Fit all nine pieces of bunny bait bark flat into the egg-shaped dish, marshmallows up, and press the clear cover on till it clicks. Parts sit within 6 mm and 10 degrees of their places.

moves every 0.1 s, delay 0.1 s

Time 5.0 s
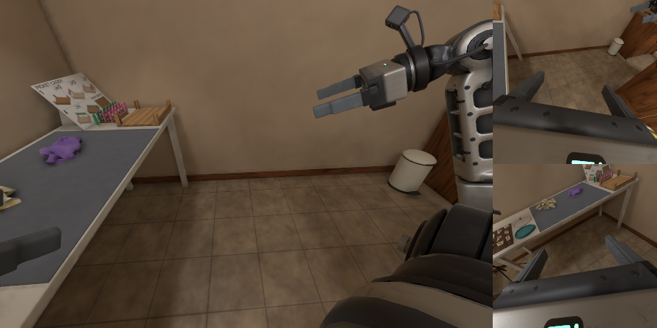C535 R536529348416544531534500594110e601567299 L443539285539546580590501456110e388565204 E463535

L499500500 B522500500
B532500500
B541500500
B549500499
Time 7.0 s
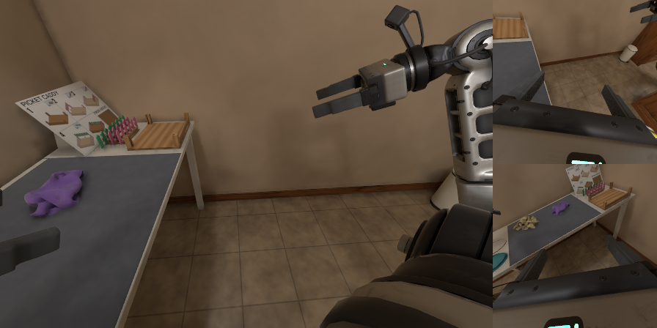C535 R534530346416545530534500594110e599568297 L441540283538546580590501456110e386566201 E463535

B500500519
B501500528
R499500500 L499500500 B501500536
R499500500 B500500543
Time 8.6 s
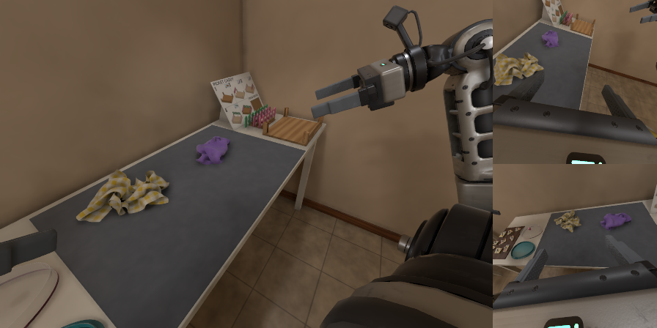C535 R530528349415544527531500595110e597566303 L439538282535546581592501460110e387564198 E463535

B500500577
B500500573
B500500569
B500500564
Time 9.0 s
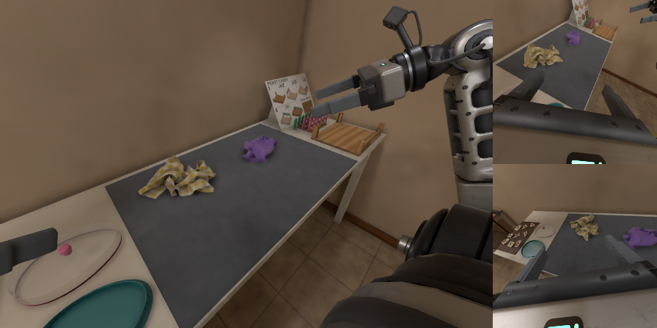C534 R528528352415545528531500595110e595566306 L437538286536546581591501459110e385564203 E463535

B500500559
B500500552
R501500500 B500500545
B500500538
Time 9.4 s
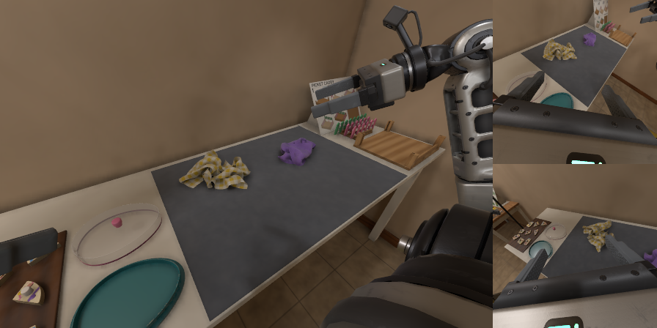C535 R531530347415545529532500595110e597568300 L439540282537546581591501458110e386567200 E463535

L501500501 B500500530
B500500522
R501500500 B500500513
B500500505
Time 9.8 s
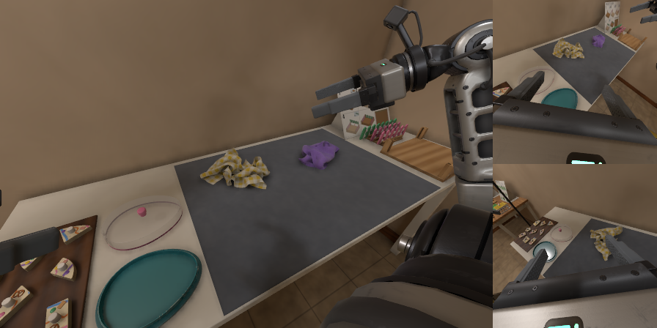C535 R532529347416544530533500594110e598566298 L440539283538546580590501457110e385565201 E463535

R501500500
R501500500
hold
hold
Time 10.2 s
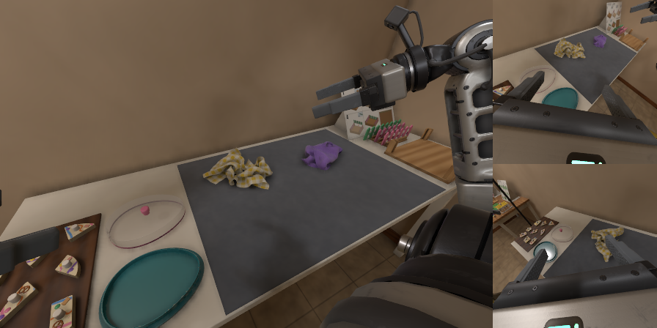C535 R536528345416544530534500594110e601566297 L443538282538546580590501457110e388564200 E463535

E502501
E517505
E545512
E579521
E609529
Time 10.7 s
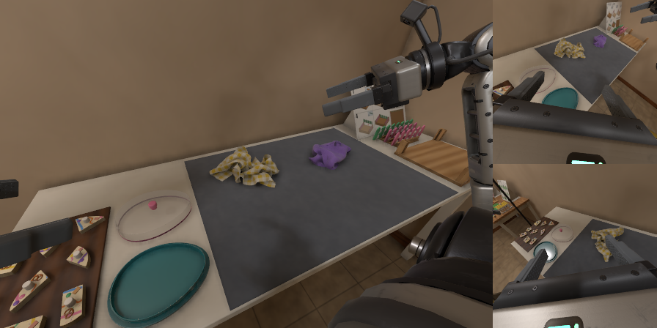C535 R540527344417544533537500593110e604565293 L445537284541546579588501453110e387564205 E465535

E629534
E634536
E624533
E600527
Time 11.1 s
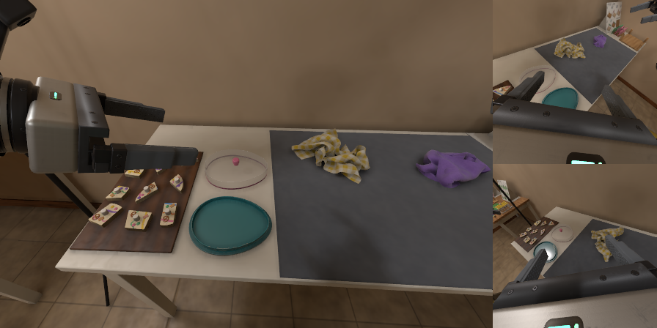C542 R591529315441544568575500566110e624567240 L479539304572546551557501418110e391565260 E492542

E565518
hold
hold
hold
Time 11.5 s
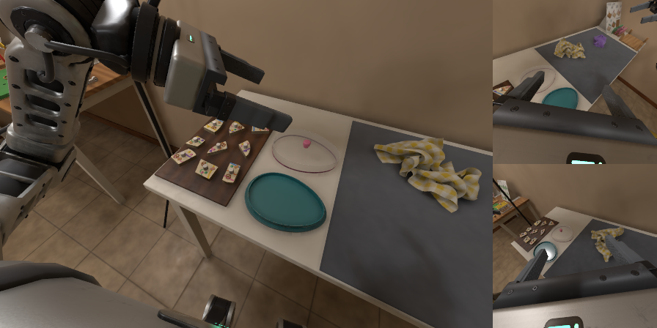C549 R615522273473544585595500530110e616560192 L508532309587546518520501402110e410558303 E516549

hold
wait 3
L500500502
L501499510499498499500
L501499522498495499500
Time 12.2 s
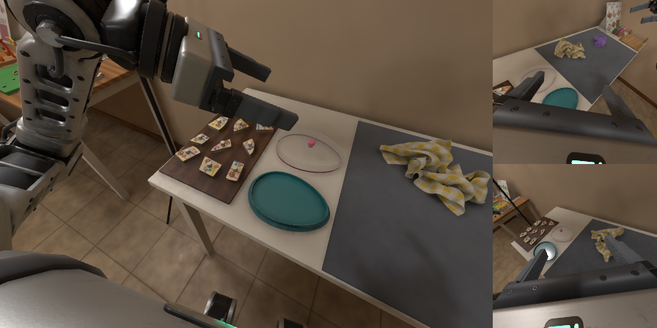C550 R616522270475544586596500528110e615560189 L511532309587546516518501402110e412558306 E517549

L501499535497492498500
L500501548497489497500
L497505559496486498500
L493510568496483499500
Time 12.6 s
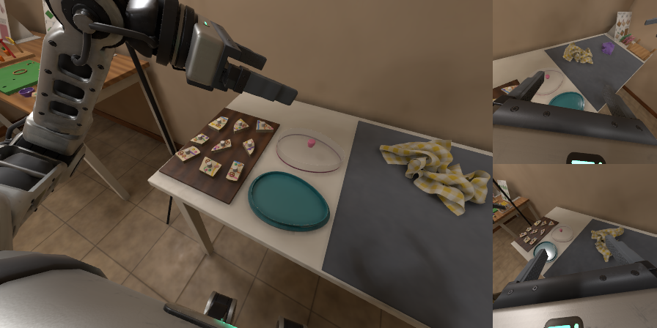C550 R616522270475544586596500528110e615560189 L511532320587545522526497404110e413559306 E517549

L487516575496481500500e499500500
L480524579496480501500e499499500
L473530579497479503500
L468536575497479504500
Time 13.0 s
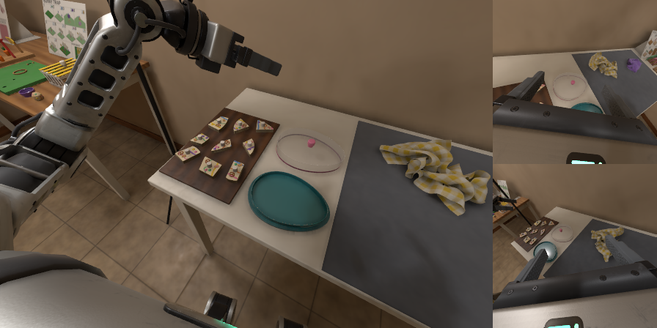C550 R616522270475544586596500528110e615560189 L506539355577547543553490416110e414559306 E517549

L463540569497480506500
L459542560498482507500
L459541550498484508500
L461537540498486508500
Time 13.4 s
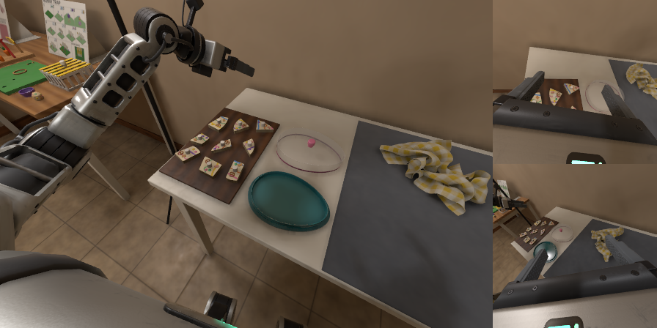C550 R616522270475544586596500528110e615560189 L490556385558554560575492435110e415560306 E517549

L467531530499489507500
L474524521499492506500
L483515512499494504500
L492506505
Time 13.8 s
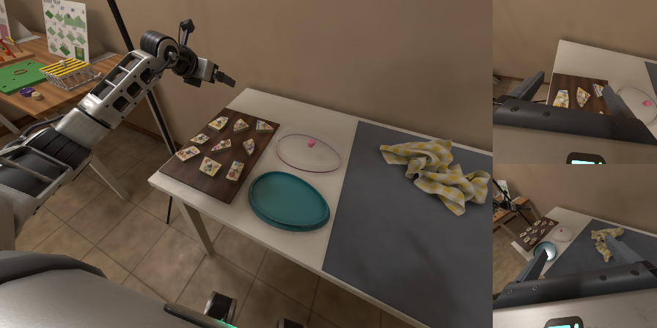C550 R616522270475544586596500528110e615560189 L477569398543561567585498447110e415560306 E517549

hold
hold
L500501500500500500460
L500508500501500500460
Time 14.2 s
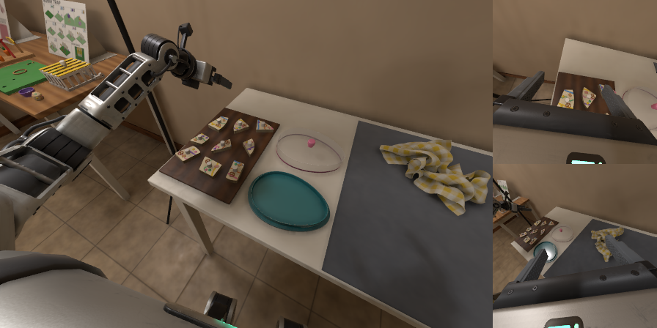C550 R616522270475544586596500528110e615560189 L474571400539562568587500450110e415560306 E517549

L500518500501500500460
L500529500500500500485
L500537500
L500541500
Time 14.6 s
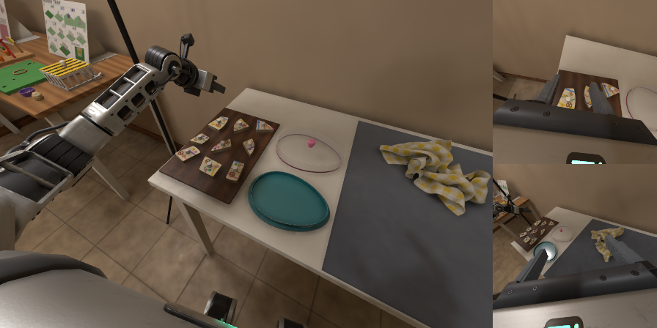C550 R616522270475544586596500528110e615560189 L474577401539562568587500450056e415563304 E517549

L500541500
L500536500
L500529500
L500519500
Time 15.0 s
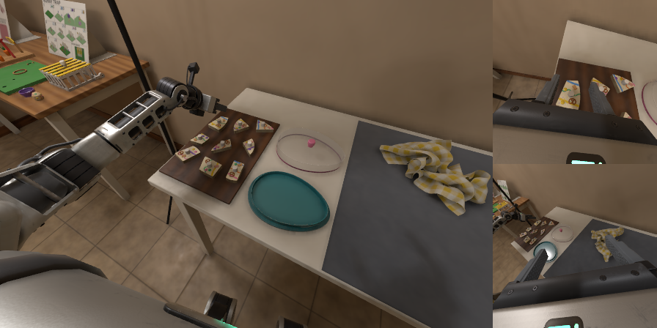C550 R616522270475544586596500528110e615560189 L474594401539562568587500450056e416569301 E517549

L500511500
L500507500
L500505500
L500503500
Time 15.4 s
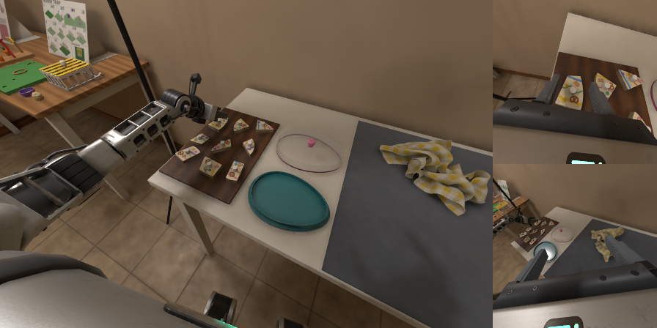C550 R616522270475544586596500528110e615560189 L474602401539562568587500450056e417571300 E517549

L500502500
hold
hold
hold
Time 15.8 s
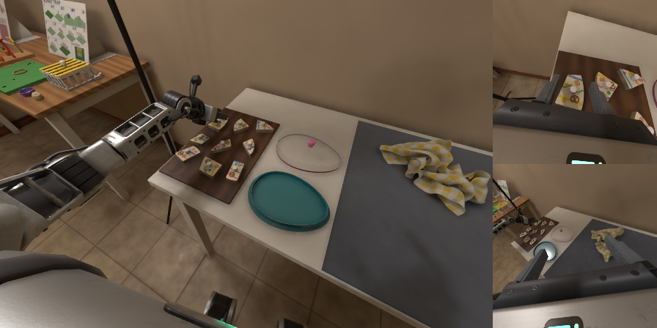C550 R616522270475544586596500528110e615560189 L474603401539562568587500450056e418571300 E517549

L500505499500500500475
L501510499
L501512499
L500510500
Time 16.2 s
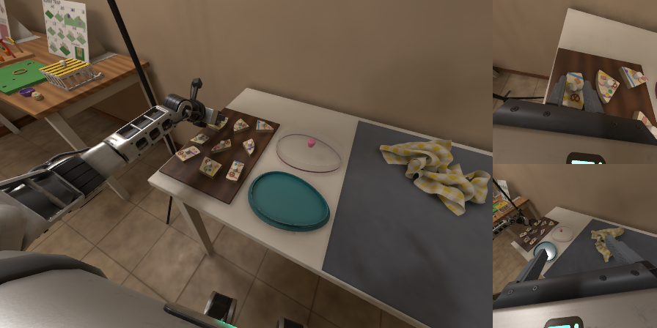C550 R616522270475544586596500528110e615560189 L474606400539562568587500450031e418572300 E517549

L500507500
L500504500
L500502500
hold
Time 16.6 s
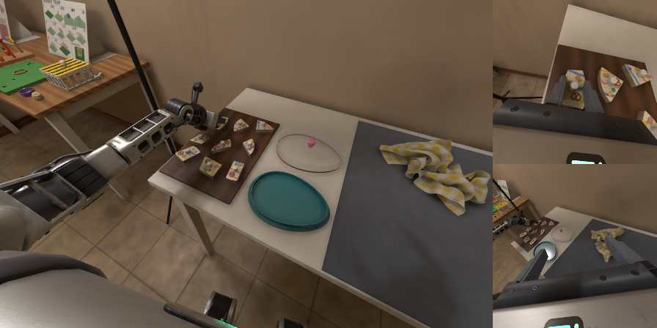C550 R616522270475544586596500528110e615560189 L474609400539562568587500450031e419572299 E517549

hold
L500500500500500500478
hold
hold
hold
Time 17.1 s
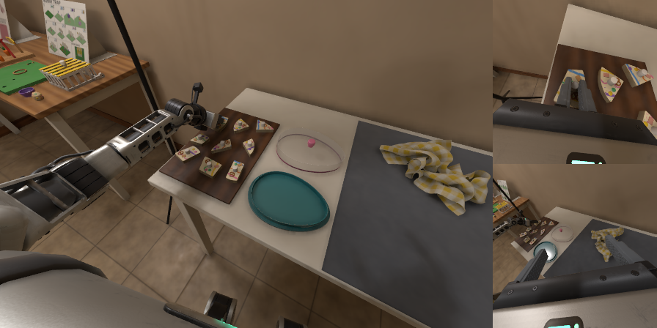C550 R616522270475544586596500528110e615560189 L474609400539562568587500450014e419573299 E517549

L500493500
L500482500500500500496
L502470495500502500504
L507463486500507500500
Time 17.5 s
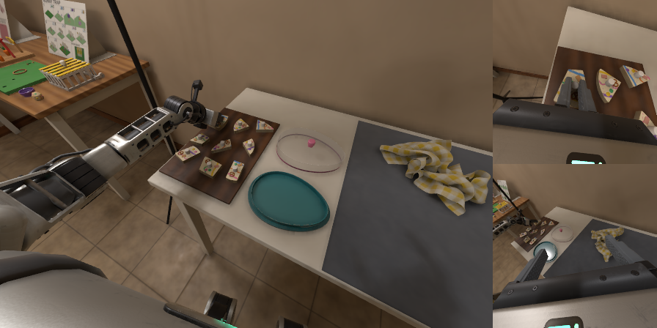C550 R616522270475544586596500528110e615560189 L474607400539562568587500450014e418572299 E517549

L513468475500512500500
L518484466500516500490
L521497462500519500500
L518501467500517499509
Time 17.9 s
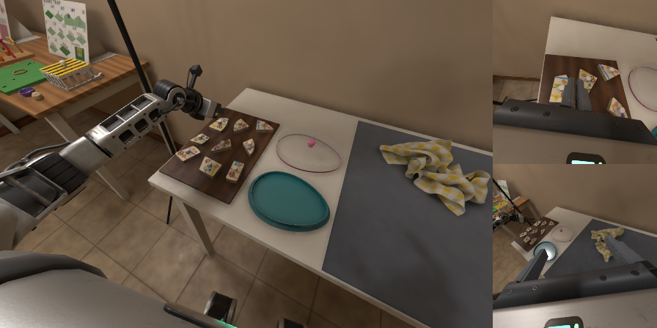C550 R616522270475544586596500528110e615560189 L479593390549562561578501437000e411568298 E517549

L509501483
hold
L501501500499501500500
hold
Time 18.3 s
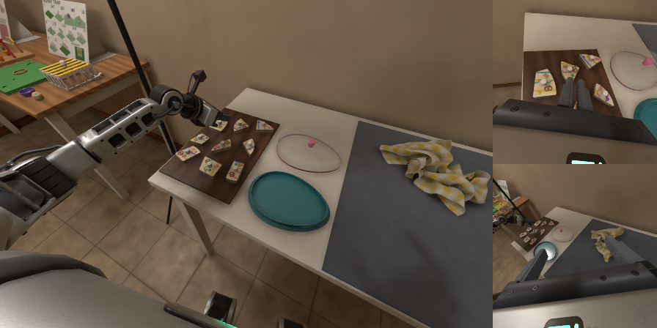C550 R616522270475544586596500528110e615560189 L484593382558561554568500427009e408568296 E517549

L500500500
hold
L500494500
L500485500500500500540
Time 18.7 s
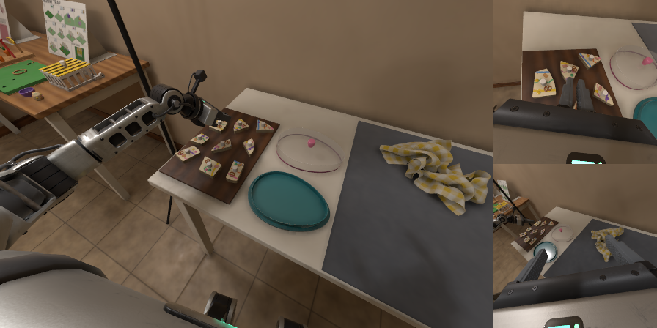C550 R616522270475544586596500528110e615560189 L484593382558562553567500426009e408568296 E517549

L497479506500497500540
L492479516500492500540
L488488524500488500500
L485500528500485500500
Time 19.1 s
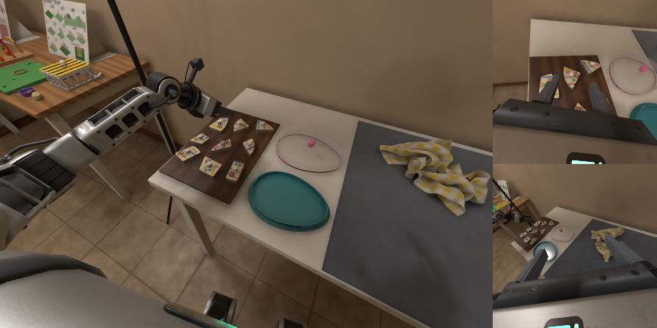C550 R616522270475544586596500528110e615560189 L482586385555562556571500430056e408565298 E517549

L486516527500485500500
L488530524500488500500
L491535516500492501500
L495532508500495501500
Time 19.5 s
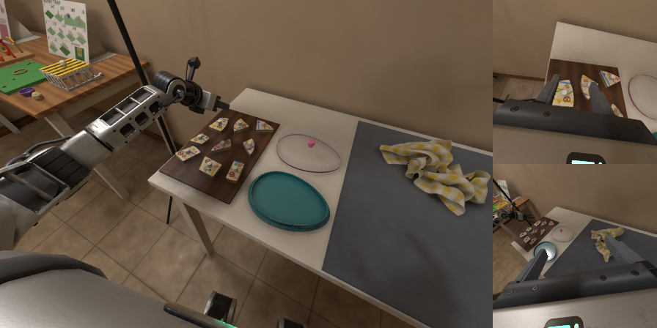C550 R616522270475544586596500528110e615560189 L476591397543562566584499446056e414567301 E517549

L499524502
L500516500
L500510500
L500506500
